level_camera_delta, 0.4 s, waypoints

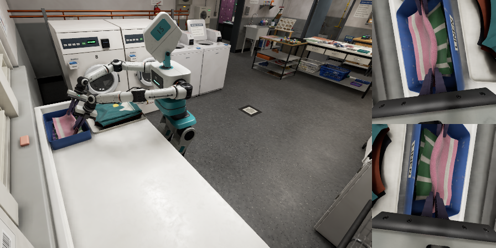R -811 808 1227, -35 80 -49, -68 -57 -46, 7. L -692 809 1062, -58 80 -14, 68 57 46, 7. Base. Camera 1731, 3 57 82, 100 -6 0

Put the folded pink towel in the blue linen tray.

R501505502500500499493 L501504501501500499493 B500500500
